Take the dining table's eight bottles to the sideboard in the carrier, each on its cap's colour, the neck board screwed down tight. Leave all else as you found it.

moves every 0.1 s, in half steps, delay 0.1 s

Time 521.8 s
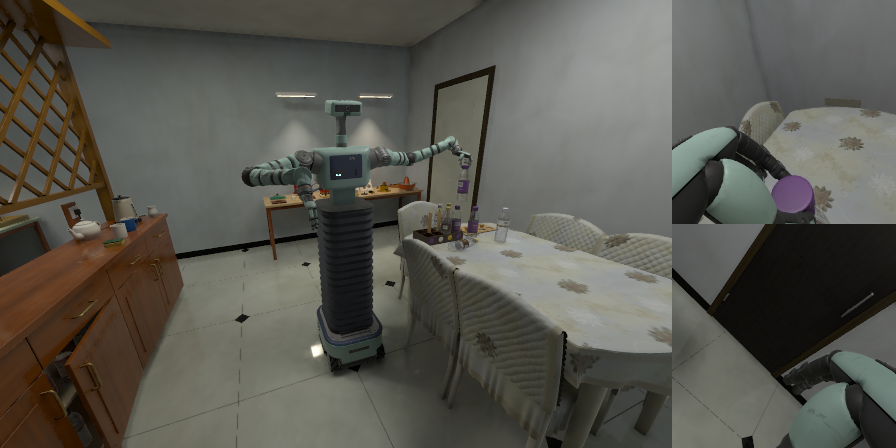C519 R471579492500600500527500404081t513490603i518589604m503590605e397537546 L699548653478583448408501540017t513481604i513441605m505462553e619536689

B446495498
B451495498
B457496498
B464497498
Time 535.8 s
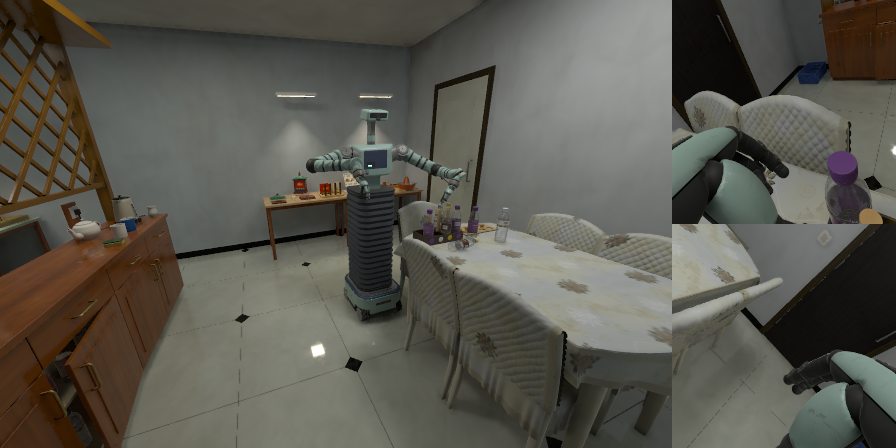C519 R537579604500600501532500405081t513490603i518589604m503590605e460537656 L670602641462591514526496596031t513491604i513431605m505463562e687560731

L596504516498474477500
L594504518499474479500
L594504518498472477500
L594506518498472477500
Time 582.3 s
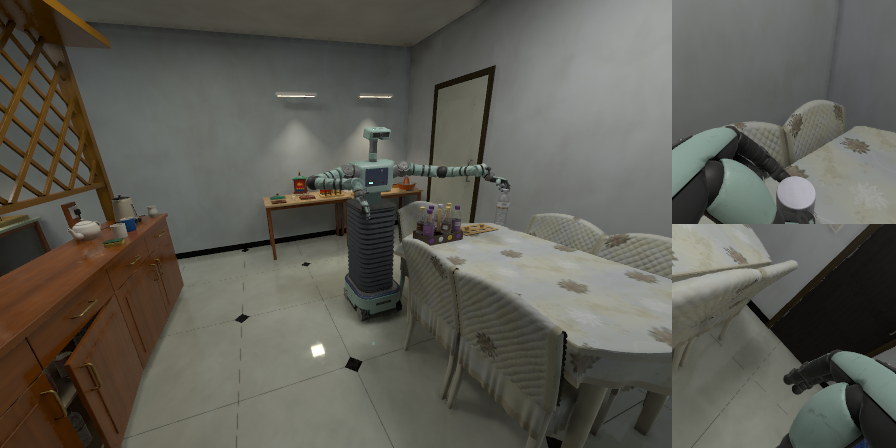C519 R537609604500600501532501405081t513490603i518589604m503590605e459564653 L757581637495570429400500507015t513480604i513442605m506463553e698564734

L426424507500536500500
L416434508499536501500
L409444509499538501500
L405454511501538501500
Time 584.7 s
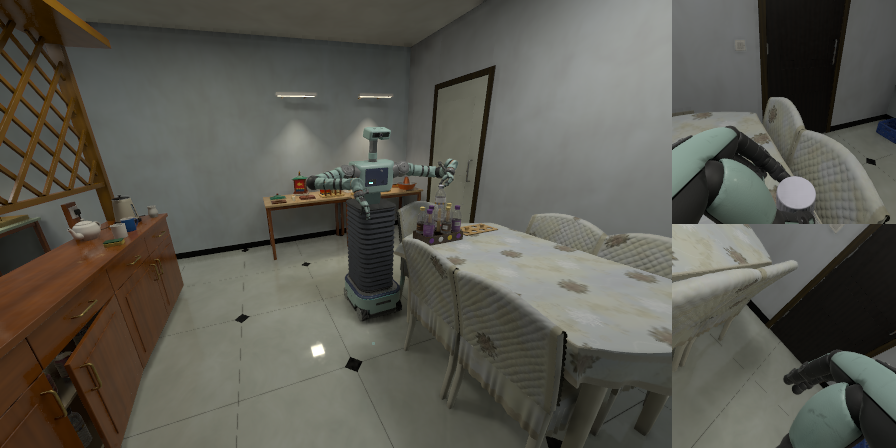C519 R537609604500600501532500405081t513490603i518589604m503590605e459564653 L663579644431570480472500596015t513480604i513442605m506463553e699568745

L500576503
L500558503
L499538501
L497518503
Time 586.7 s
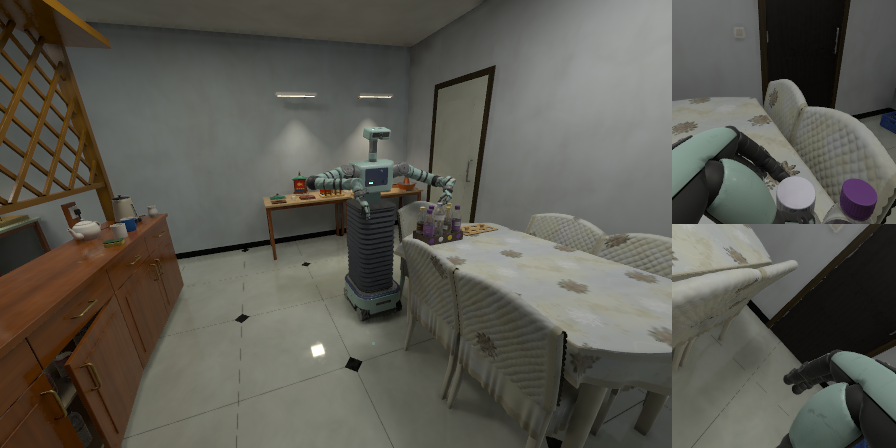C519 R537609604500600501532501405081t513490603i518589604m503590605e459564653 L664607644432571479472501596015t513480604i513442605m506463553e694586748

L499534501
L499526501
L497512503
Lt500491498i501509498
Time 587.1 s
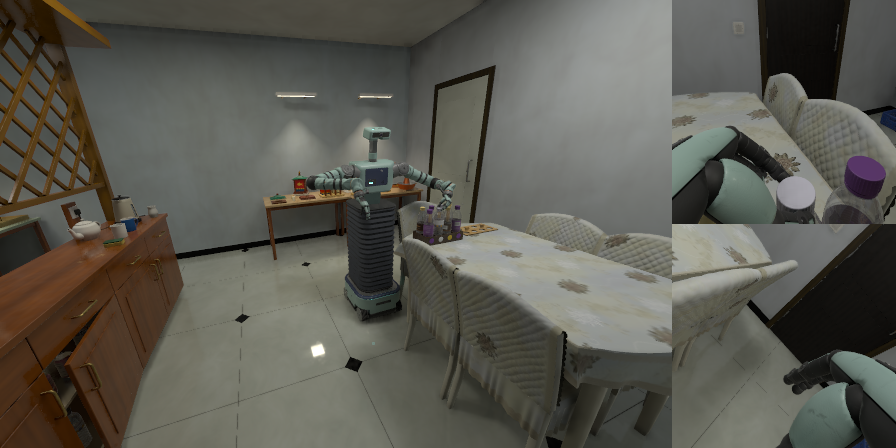C519 R537609604500600501532501405081t513490603i518589604m503590605e459564653 L664614643432571480472501596015t513480604i513442605m506463553e693590748

Lt500497500i500503500
Lt500501500i500499500
Lt500501500i500499500
Lt500502500i500498500
Lt500502500i500498500
Lt500506500i500494500m500500501
Lm500501505
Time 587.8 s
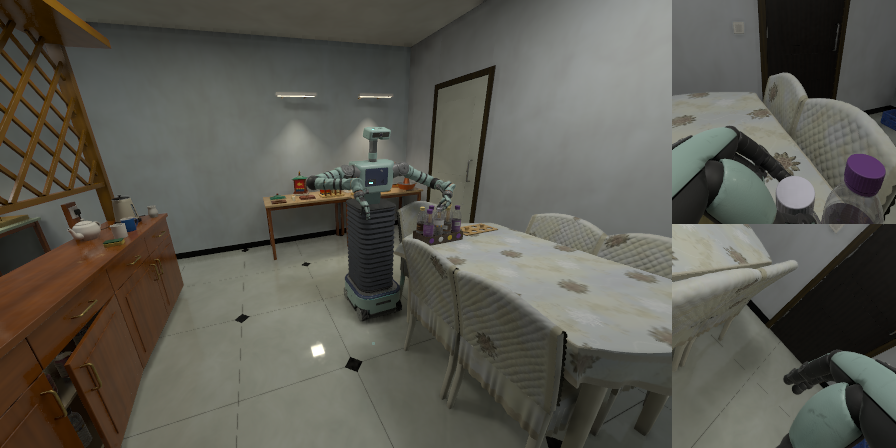C519 R537609604500600501532501405081t513490603i518589604m503590605e459564653 L664614644432571479472501596020t512483604i512439605m506463553e692590749

Lm500500505
Lm500500505
Lm500500505
hold
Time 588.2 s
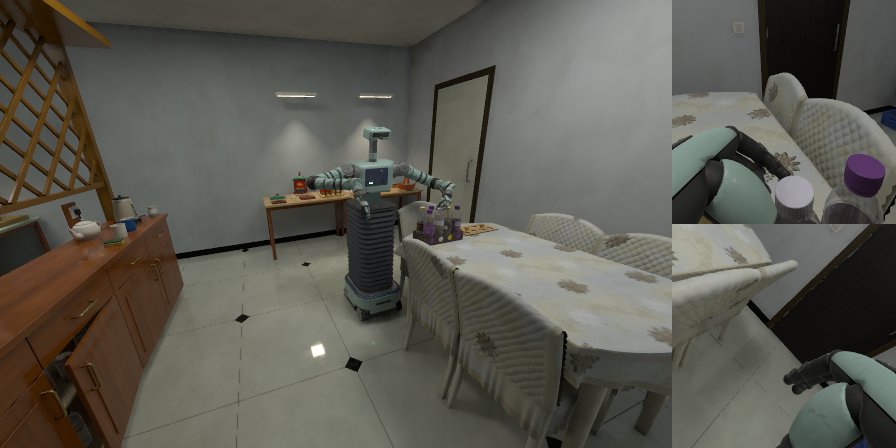C519 R537609604500600501532500405081t513490603i518589604m503590605e459564653 L663614644432571479472501596026t512488604i512434605m506463560e692590749

hold
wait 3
L501498501
hold
hold
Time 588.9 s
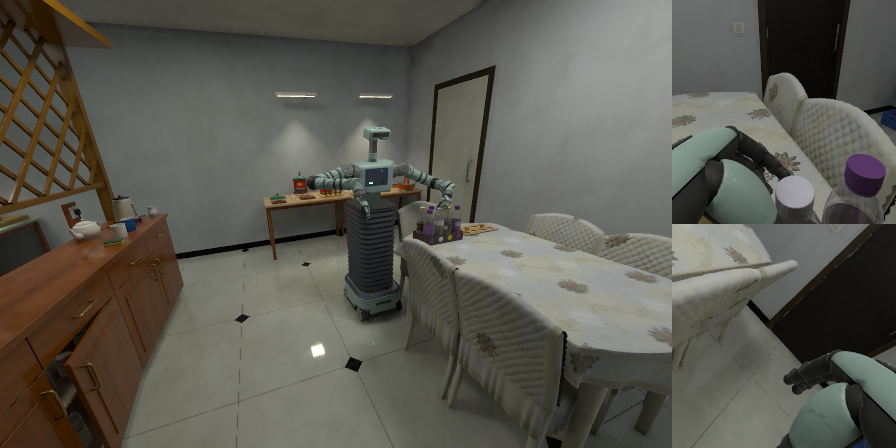C519 R537609604500600501532500405081t513490603i518589604m503590605e459564653 L664614644432571479472501596026t512488604i512434605m506463562e692590749

hold
L499480501
L499462501
L499446501
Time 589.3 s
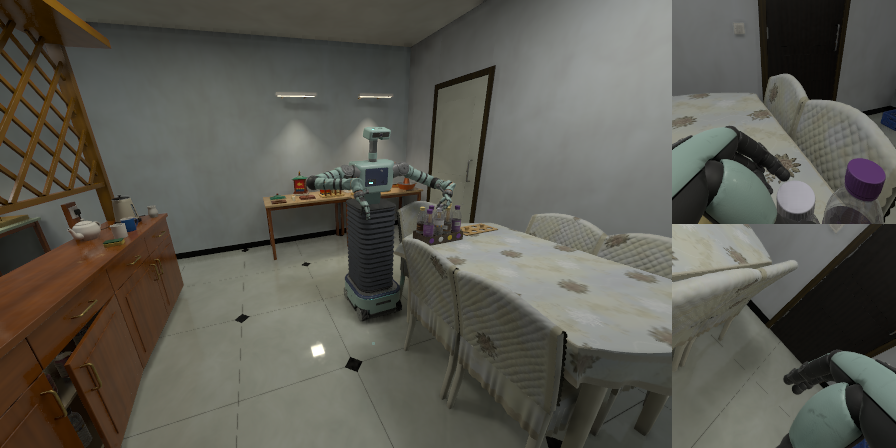C519 R537609604500600501532501405081t513490603i518589604m503590605e459564653 L664611643432571479472501596026t512488604i512434605m506463562e693588748

L499436501
L499444501
L497460503
L500478503
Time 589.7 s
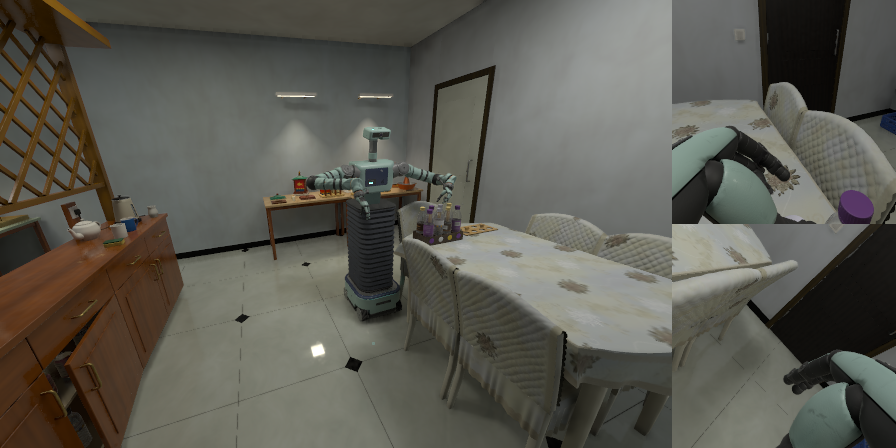C519 R537609604500600501532500405081t513490603i518589604m503590605e459564653 L664600643432571479472501596026t512488604i512434605m506463562e696582748

hold
hold
hold
L507498502500496497500e497508497
L551500498504484490500e497510500
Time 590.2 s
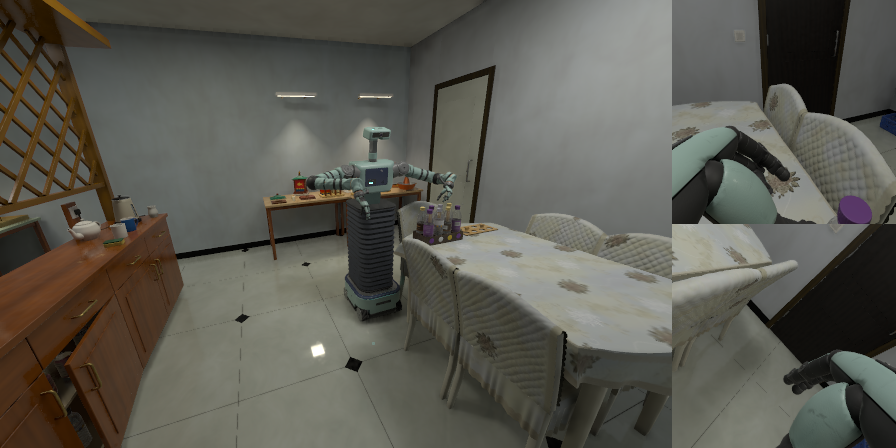C519 R537609604500600501532501405081t513490603i518589604m503590605e459564653 L664599643432571479472501596026t512488604i512434605m506463562e696581748

L630504497512458480500e497510506
L720508516519426471500e495512513
L794506562528394465500e494516520
L825502629532370470500e494516522
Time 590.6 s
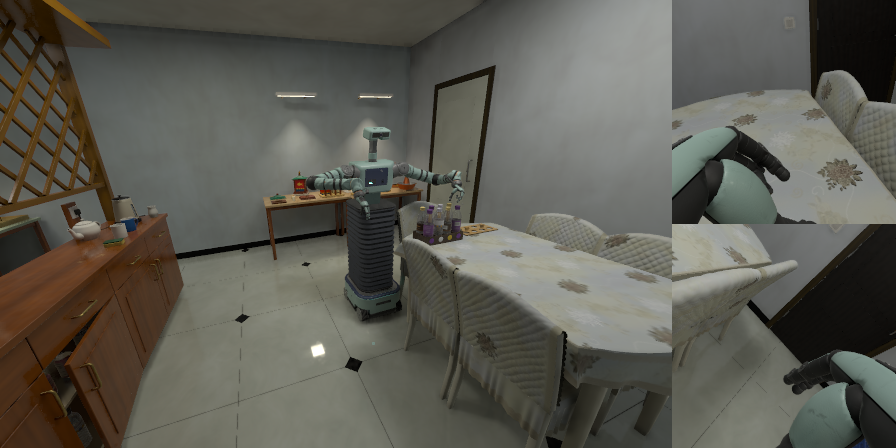C519 R537609604500600501532500405081t513490603i518589604m503590605e459564653 L693601644451581468444499583026t512488604i512434605m506463562e695583750

L808498695532360475500e492516524
L746498729527366479500e492514524
L665500710523390484500e493512518
L586498642516430488500e496508510
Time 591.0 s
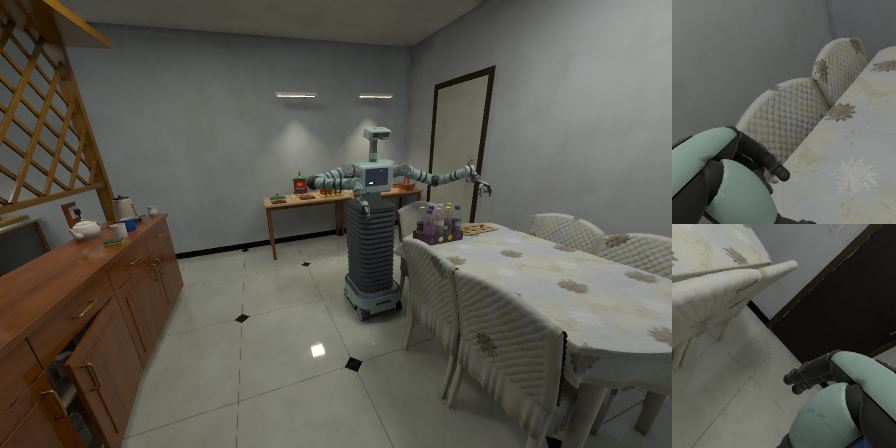C519 R537609604500600501532500405081t513490603i518589604m503590605e459564653 L758602681502594465400502499026t512488604i512434605m506463562e694586755

L530496563509468492500
L504496516
hold
hold
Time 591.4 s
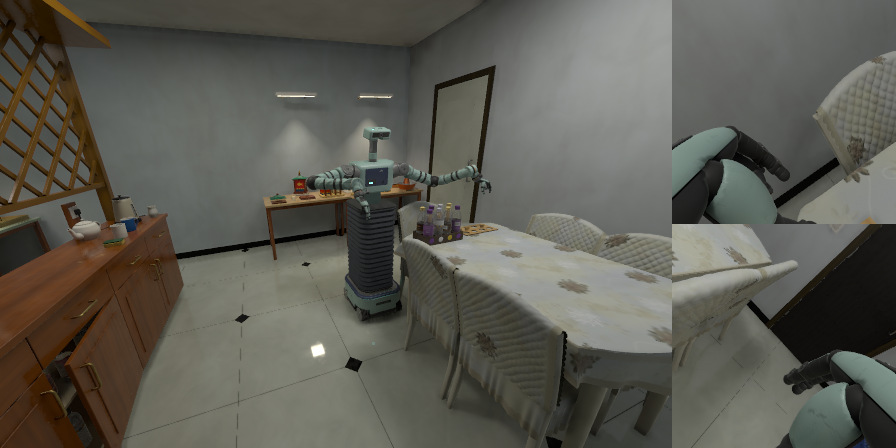C519 R537609604500600501532500405081t513490603i518589604m503590605e459564653 L770602700516595474405508469026t512488604i512434605m506463562e693587757

L499496501500500500500
hold
L497504503t500501500i500499500
L497522503
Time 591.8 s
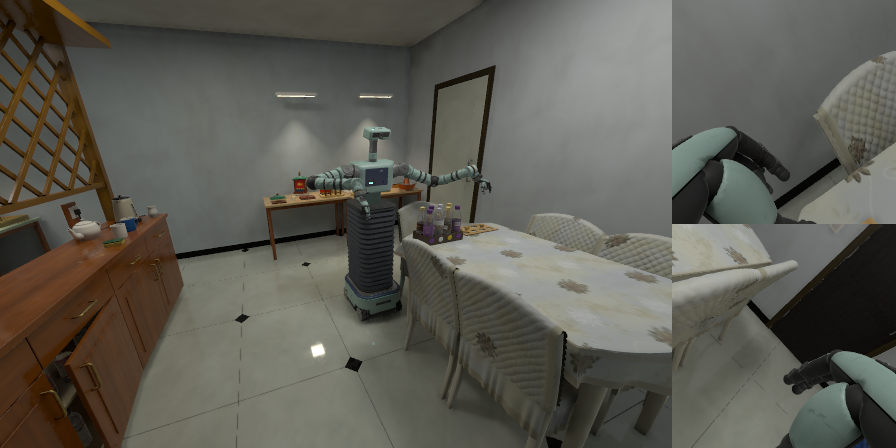C519 R537609604500600501532500405081t513490603i518589604m503590605e459564653 L770602700517595474405508468026t512488604i512434605m506463562e693587757

L499546501
L499570501
L499586501
L499594501
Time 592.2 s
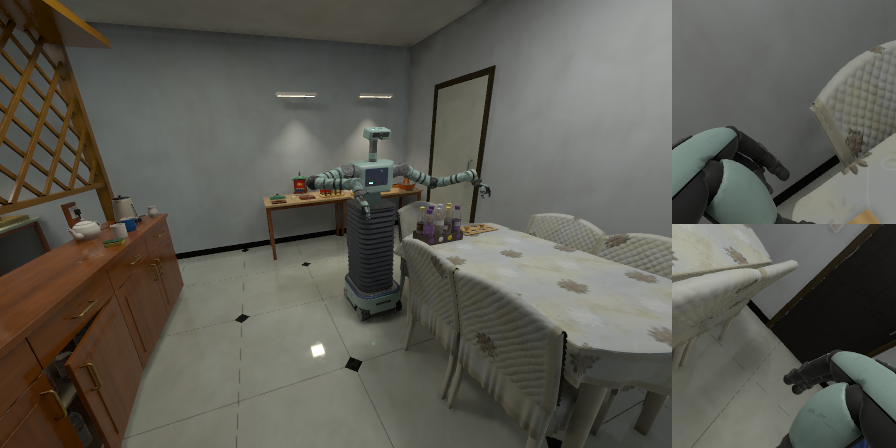C519 R537609604500600501532501405081t513490603i518589604m503590605e459564653 L770613700516595474405508468028t512489604i512433605m506463562e691592758

L497600503
L496602501
L496598501
L496590501e489520486
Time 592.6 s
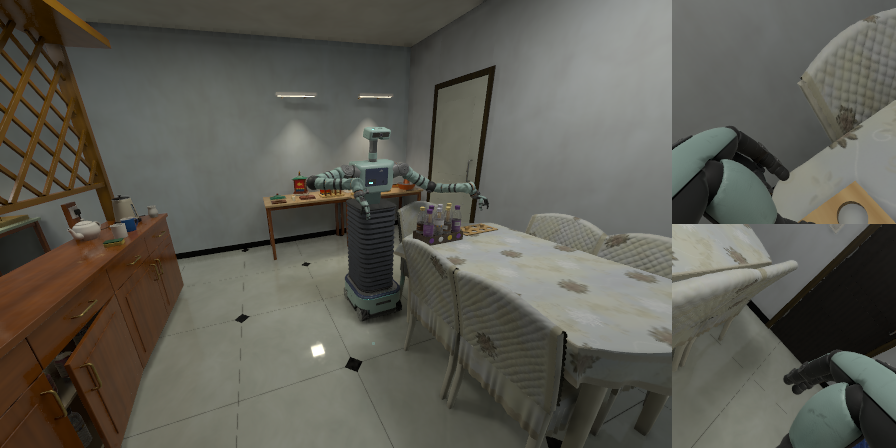C519 R537609604500600501532500405081t513490603i518589604m503590605e459564653 L770638700516595474405508468028t512489604i512433605m506463562e686601756

L496574501
L497552503
L499528501
L499510501
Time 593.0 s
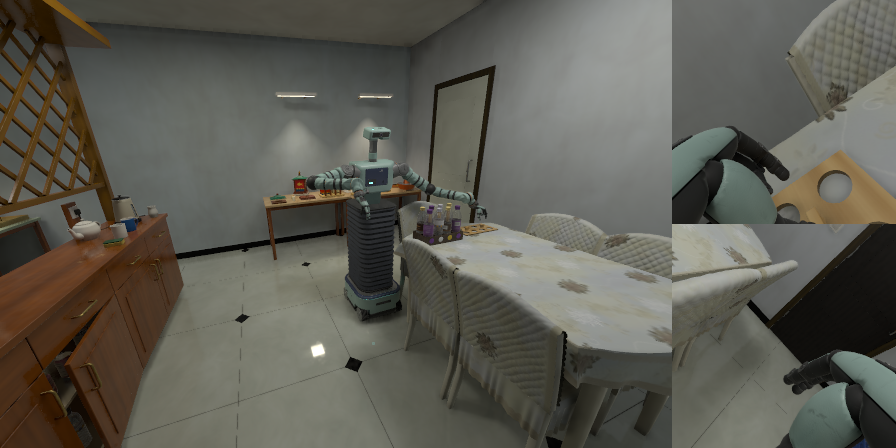C519 R537609604500600501532500405081t513490603i518589604m503590605e459564653 L770653701517595474405508468028t512489604i512433605m506463562e685603754

hold
hold
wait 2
L499508501
L500522500
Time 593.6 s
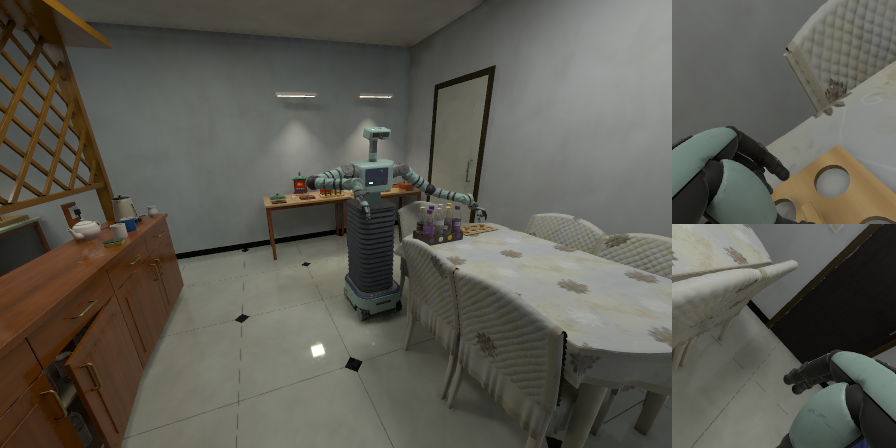C519 R537609604500600501532500405081t513490603i518589604m503590605e459564653 L770655701517595474405508468028t512489604i512433605m506463562e684603753

L500532500
L497536500
L497532500
L497522503
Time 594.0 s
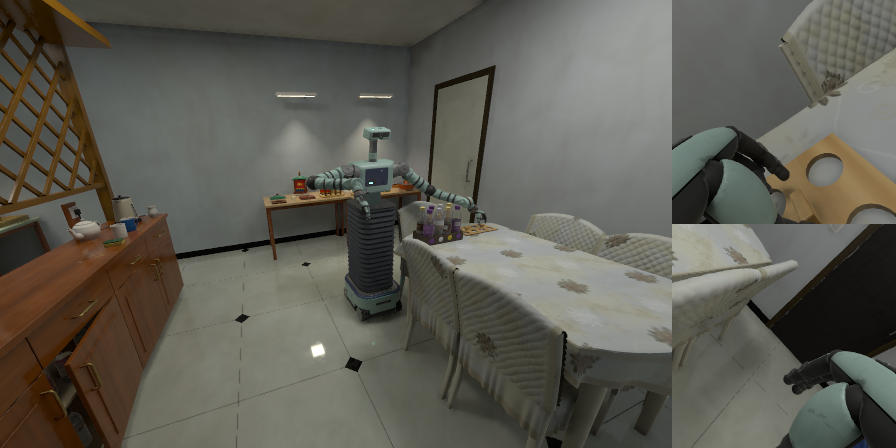C519 R537609604500600501532500405081t513490603i518589604m503590605e459564653 L770662700516595474405508468028t512489604i512433605m506463562e684605750

L497510503
hold
hold
Lt500497500i500503500
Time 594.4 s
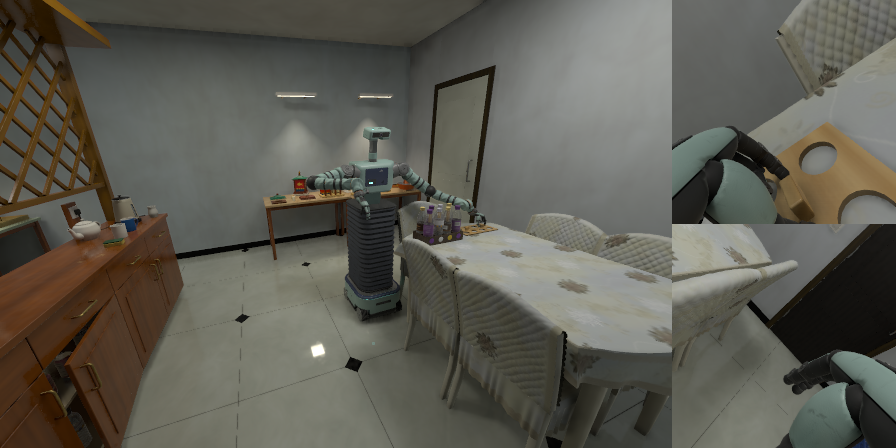C519 R537609604500600501532500405081t513490603i518589604m503590605e459564653 L770665700517595474405508468028t512489604i512433605m506463562e683606748

Lt500495500i500505500
Lt500495500i500505500
Lt500495500i500506500
Lt500496500i500506500
Lt500496500i500506500
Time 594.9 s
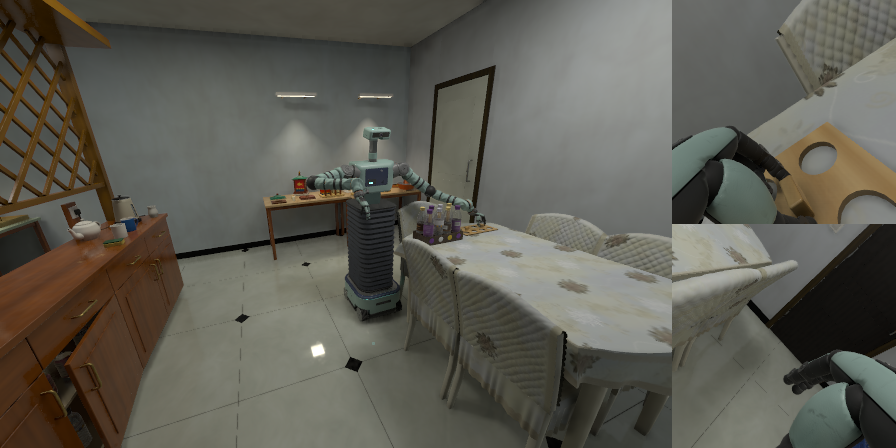C519 R537609604500600501532501405081t513490603i518589604m503590605e459564653 L770665700517595474405508468020t512484605i512438605m506463562e683606748

Lt500496500i500506500
Lt500496500i500501500
Lt500497499i501505499
Lt501491498i502511497m500500498
Lt502485496i503517495m500500497
Lt501484496i502517495
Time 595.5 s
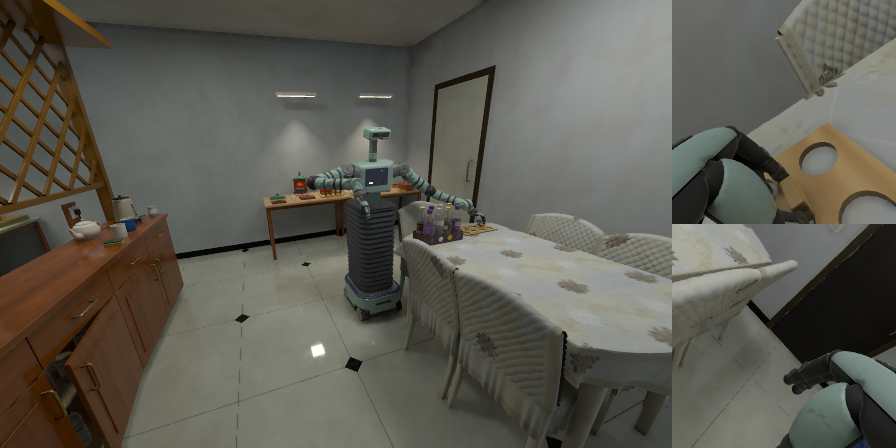C519 R537609604500600501532501405081t513490603i518589604m503590605e459564653 L770665700517595474405508468014t513480604i513444605m506463561e683606748

Lt501483496i502517495m500500497
hold
Lm500500497
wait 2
R499492501 L499492501i503517494m500500498
R499482501e501488501 L500482500e496492490
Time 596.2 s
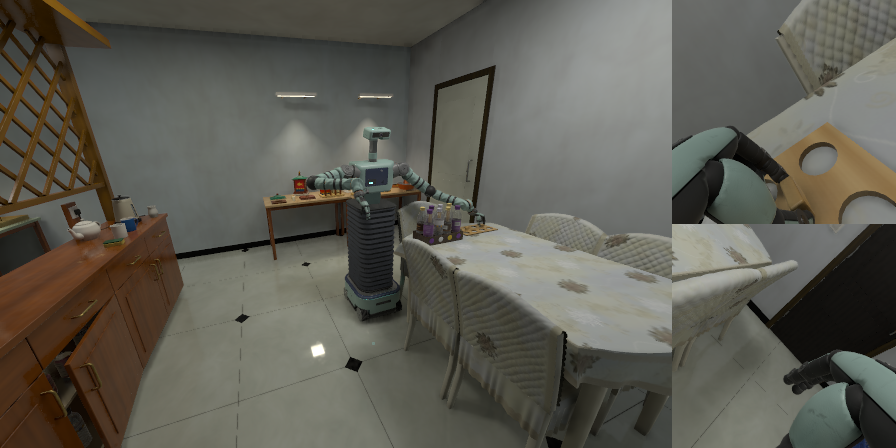C519 R537609604500600501532500405081t513490603i518589604m503590605e459564653 L770665700517595474405508468013t513479605i512444606m506463556e683606748

R497468503e501474504 L500466500e490478484
R497456503499500499500e503462506 L499452501t502483495m500499498e489466486
R497448503e501456504 L496444504e490464490
R497446503e503456503 L496444501e490462490
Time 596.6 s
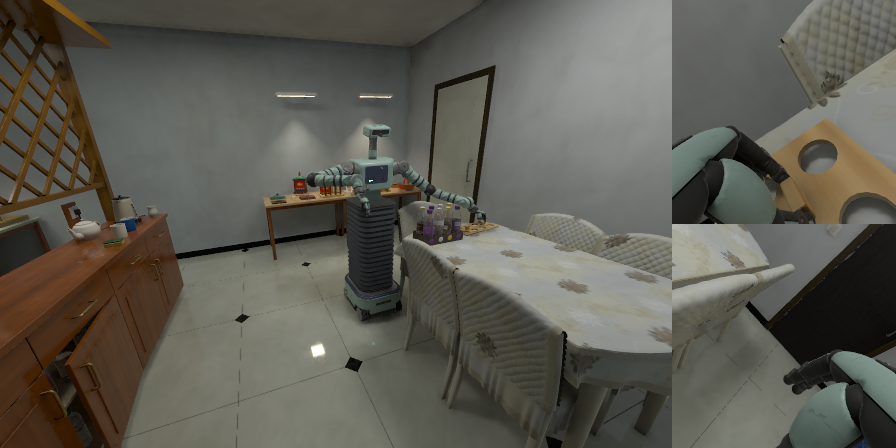C519 R537601604501600500532500405081t513490603i518589604m503590605e459555654 L770658700517595474405508469014t512481605i513446605m506463554e681600746

R497454503e504460502 L497452500i502514496e493460487
R499462501e504464502 L497458500e495460489
R499462499e504464502 L499458501e496458490
R497458500e504462502 L499456501e496458490
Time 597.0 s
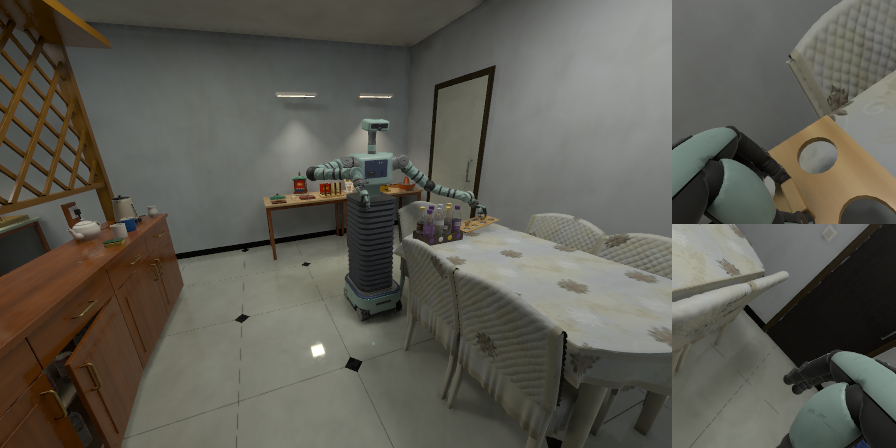C519 R537592605501600500532500405081t513490603i518589604m503590605e459549654 L770649700517595474405508468014t512481605i513446605m506462553e680593745

R497460503e503462503 L497456503e496458490
R497460503e504462502 L497456503e496458490
R497458503e503462500 L496456501e495458489
R499460501e503462500 L496458501e496458487
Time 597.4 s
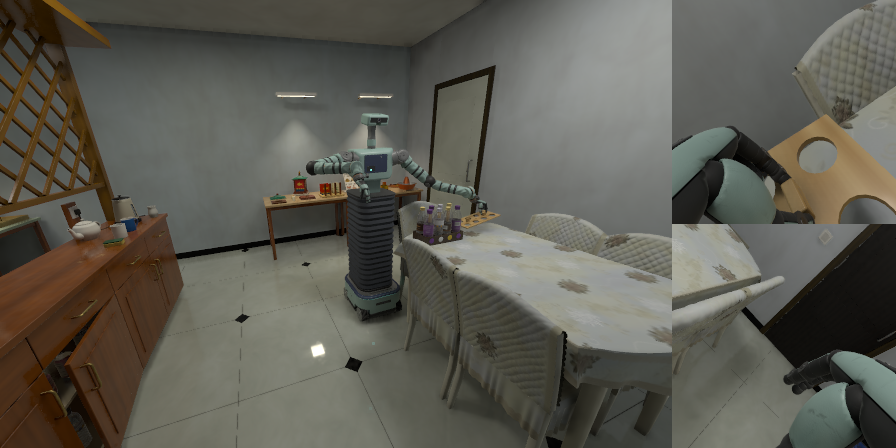C519 R537583604501600500532500405081t513490603i518589604m503590605e459540655 L770640700517595474405508468014t512481605i513445605m506462553e679584743

R497468500e503466500 L497464503500498503500t504482495i502515495e498454483
R497480500e503476500 L499476501e498464483
Re503490500 L499488501500500500500e497484489
R497498503500500500500
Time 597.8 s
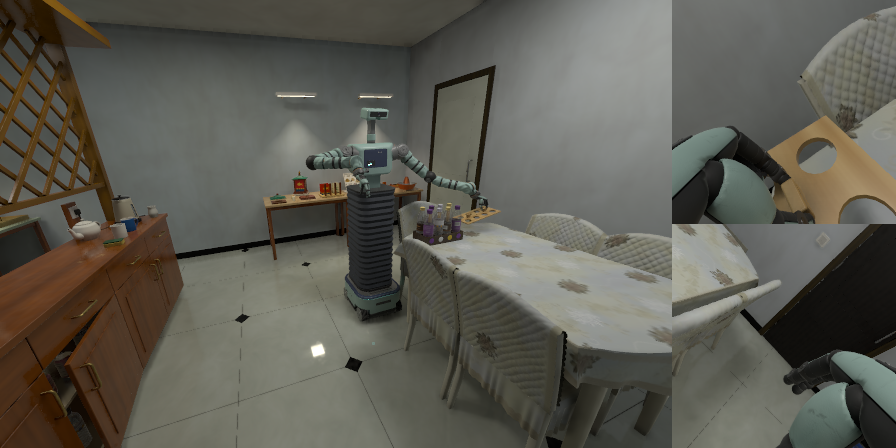C519 R537576604501600500532500405081t513490603i518589604m503590605e460532655 L770633700516595474406507468014t512481605i513445605m506462553e678575740

hold
hold
R499494501500500500500
L497490500
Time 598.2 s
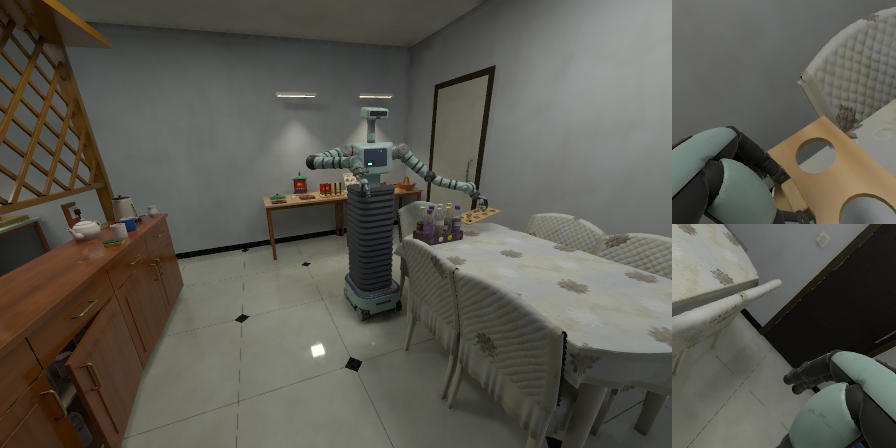C519 R537577604500600500532500405081t513490603i518589604m503590605e460532655 L770633700517595475406508468014t513481605i513446605m506462553e678575740

L499480501498500504500
L497466503497500506500
L497450503496500507500
L500440503494502508500
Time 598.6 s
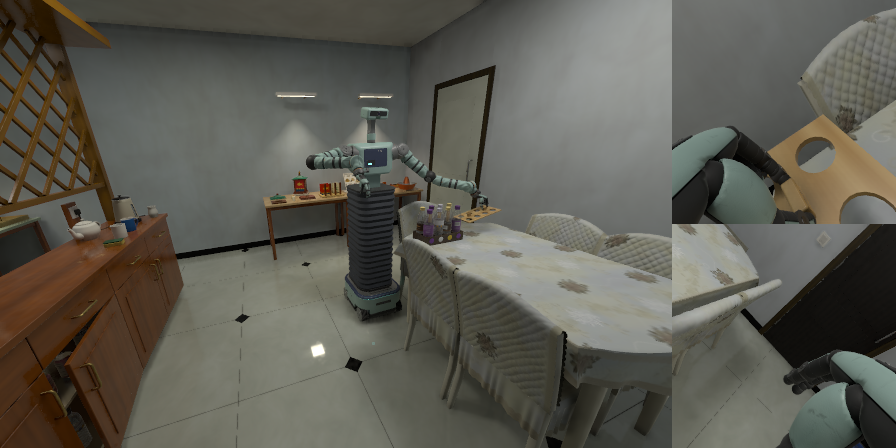C519 R537577604500600500532500405081t513490603i518589604m503590605e460532655 L770630700515595474405506468014t513481605i513446605m506462553e678575741

L500428503493502510500
L499418501494500511500
L493408498494500514500
L480406494493500515500
